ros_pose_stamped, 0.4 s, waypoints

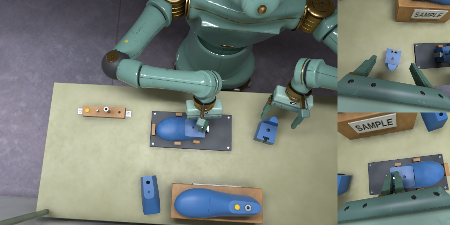R 572 -92 95, 47 8 -88, 17 -99 0, 7. L 527 150 143, 49 -9 -87, -20 -98 -1, 92. Base. Camera 747 -176 1114, -20 -3 -98, -12 99 -1
right_pose: {position: {x: 0.5724, y: -0.0924, z: 0.0946}, orientation: {x: -0.966, y: -0.080, z: -0.245, w: 0.022}}
right_gripper: {position: 0.0066}
left_pose: {position: {x: 0.5267, y: 0.1501, z: 0.1426}, orientation: {x: 0.962, y: -0.097, z: 0.254, w: 0.020}}
left_gripper: {position: 0.0920}
base: {forward: 0.0000, left: 0.0000, turn_left: 0.000}

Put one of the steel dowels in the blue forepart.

right_pose: {position: {x: 0.5729, y: -0.0924, z: 0.0885}, orientation: {x: -0.966, y: -0.077, z: -0.248, w: 0.021}}
right_gripper: {position: 0.0000}
left_pose: {position: {x: 0.5268, y: 0.1501, z: 0.1425}, orientation: {x: 0.962, y: -0.102, z: 0.251, w: 0.023}}
base: {forward: 0.0003, left: 0.0003, turn_left: 0.000}
